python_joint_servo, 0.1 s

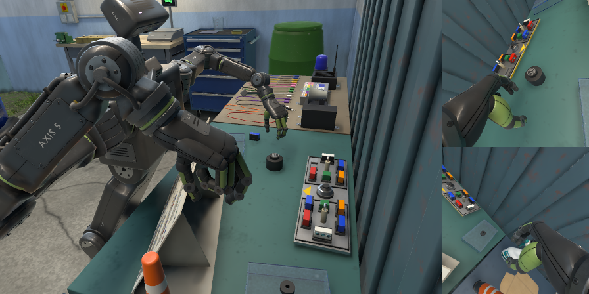R joints 108 82 -66 101 97 -93 7, 404 -416 383, 0 0 -100, 96 26 0, 35, tips 15 22 124, 24 72 125, 7 72 125, -10 40 66, -22 39 60. L joints 74 97 -88 116 103 -42 -30, 369 384 98, 1 0 -100, -78 63 -1, 60, tips 15 -9 124, 24 -84 125, 6 -84 125, -10 -40 66, -21 -39 59. Torso joints 464. Base. Camera 543 -759 660, -30 83 -48, 95 31 -5
right.servo_j([1.886, 1.432, -1.152, 1.762, 1.698, -1.630, 0.116])
right.gripper.move(0.035)
right.move_thumb(0.015, 0.022, 0.124)
right.move_index(0.024, 0.072, 0.125)
right.move_middle(0.007, 0.072, 0.125)
right.move_ring(-0.010, 0.040, 0.066)
right.move_little(-0.022, 0.039, 0.060)
left.servo_j([1.283, 1.697, -1.536, 2.022, 1.802, -0.731, -0.515])
left.gripper.move(0.060)
left.move_thumb(0.015, -0.009, 0.124)
left.move_index(0.024, -0.084, 0.125)
left.move_middle(0.006, -0.084, 0.125)
left.move_ring(-0.010, -0.040, 0.066)
left.move_little(-0.021, -0.039, 0.059)
torso.move(0.464)
base.move(0.000, 0.000, 0.000)

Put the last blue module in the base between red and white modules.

right.gripper.move(0.036)
right.move_thumb(0.015, 0.021, 0.124)
right.move_index(0.024, 0.071, 0.125)
right.move_ring(-0.010, 0.041, 0.066)
right.move_little(-0.021, 0.039, 0.060)
left.servo_j([1.252, 1.861, -1.557, 2.085, 1.764, -0.653, -0.422])
left.move_thumb(0.015, -0.010, 0.124)
